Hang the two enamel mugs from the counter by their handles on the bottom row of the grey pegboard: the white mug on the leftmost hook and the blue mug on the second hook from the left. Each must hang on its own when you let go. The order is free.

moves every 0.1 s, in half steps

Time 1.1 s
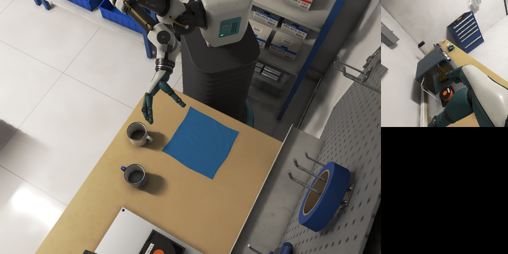C566 R484765382545534418411507454096t515488623i521606624m504606625r487607622l472604602e435729488

R506498499
R504492500
R505478502e492492498
R505462502e495468498
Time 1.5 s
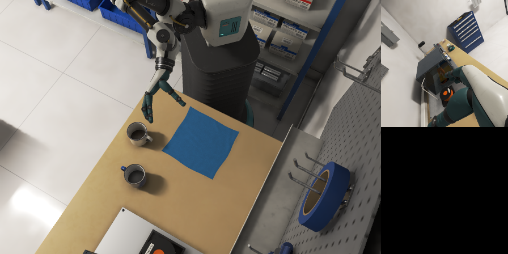C566 R484763382545534418411507454096t515488623i521606624m504606625r487607622l472604602e436727489

R504448500e500452500
R504446500e501454502
R506452499e498458501
R506458499e495462496
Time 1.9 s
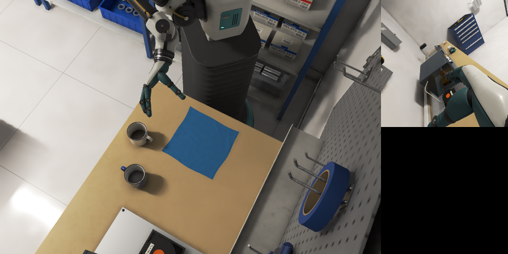C566 R484752382545534417411507454096t515488623i521606624m504606625r487607622l472604602e438715490

R505460497e494462494
R505460497e494462494
R505460497e494464494
R506468499e491468491
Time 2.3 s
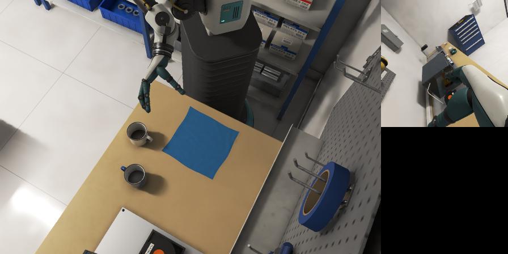C566 R484743382545534418411507454096t515488623i521606624m504606625r487607622l472604602e439705490

R504480500e487482489
R504494500
hold
hold
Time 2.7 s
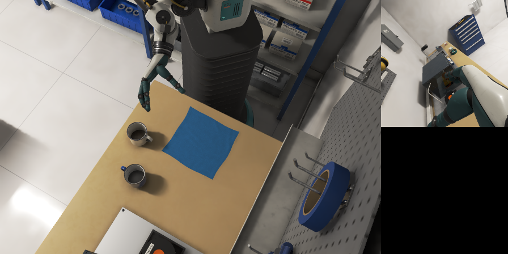C566 R484743382546534418411508454096t515488623i521606624m504606625r487607622l472604602e438701489

hold
R506494499
hold
R508498498501500497500
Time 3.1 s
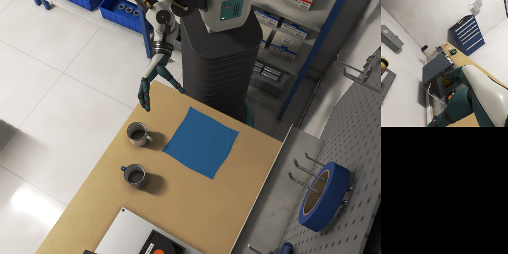C566 R484742382545534418411508454096t515488623i521606624m504606625r487607622l472604602e439701489

R512500496502498495500
R515504494503496489500
R520508494503494485500
R523510492505492479500
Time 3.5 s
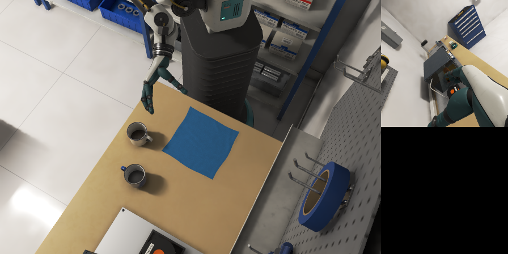C566 R487744381551531420414517452096t515488623i521606624m504606625r487607622l472604602e437703488

R528510492507490474500
R532510492506490469500
R534508491507490467500
R540508490507488462500
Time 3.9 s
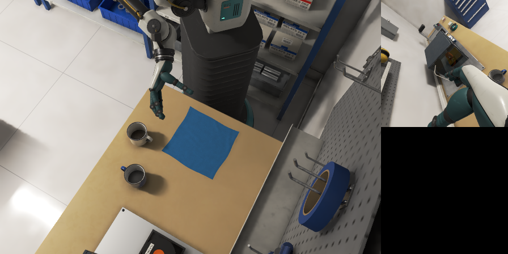C566 R493746379564521426425539447096t515488623i521606624m504606625r487607622l472604602e432709484

R542508489509486457500
R542504489509486452500
R542500489509486448500
R541494487508486443500
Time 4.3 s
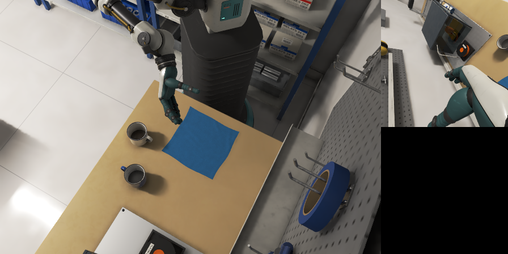C566 R502747377575499434451566443096t515488623i521606624m504606625r487607622l472604602e426720478

R538488487509486441500
R535484486509486436500
R528478485508488434500
R520474482508490430500
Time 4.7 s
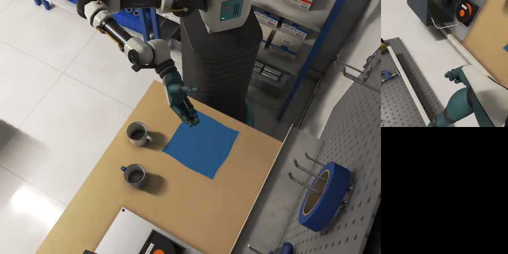C566 R507742375572466440494583445096t515488623i521606624m504606625r487607622l472604602e421736472

R510472481509490427500
R499472476510492425500e490610473
R485472472508494421500e499594478
R471476468508496421500
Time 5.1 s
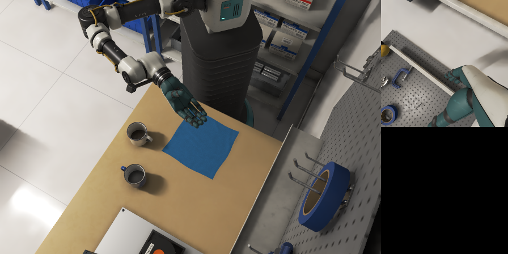C566 R502735369545434440545575451096t515488623i521606624m504606625r487607622l472604602e419757466

R459484465509498418500
R445494464509502418500
R435510462510506416500
R426526462510508416500
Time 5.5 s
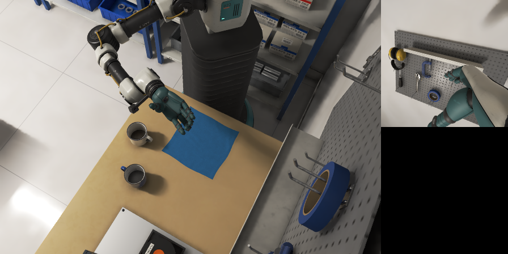C566 R486736361497424435581537454096t515488623i521606624m504606625r487607622l472604602e422780463

R419542462510510417500
R413558465511514419500
R411578468512518421500
R413600472512520421500
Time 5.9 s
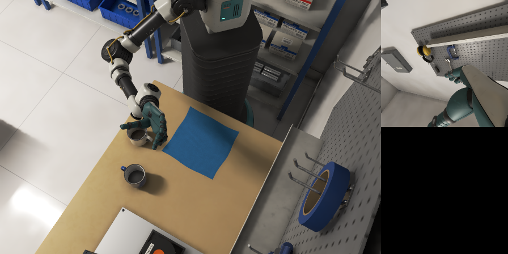C566 R464752353449447432583489445096t515488623i521606624m504606625r487607622l472604602e431801464

R419618480513522423500
R425632488516524428500
R436640495516528432500
R448648505516530437500
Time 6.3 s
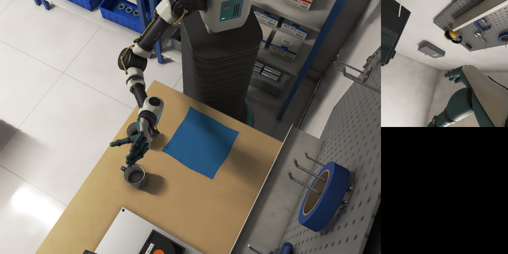C566 R447784351419490442556457429096t515488623i521606624m504606625r487607622l472604602e444818467

R463648511520530444500
R475644513521530450500
R491634516521530459500
R504622516523528467500
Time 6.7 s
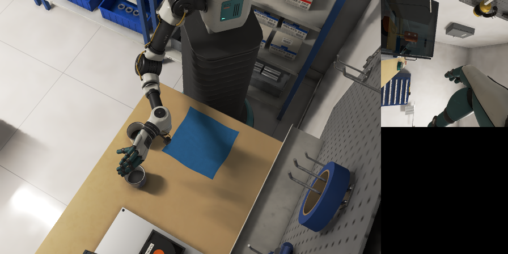C566 R441816355412528463522456413096t515488623i521606624m504606625r487607622l472604602e459830469

R516610514526526473500
R528594510526520477500
R538580507526516481500
R545566503526512486500
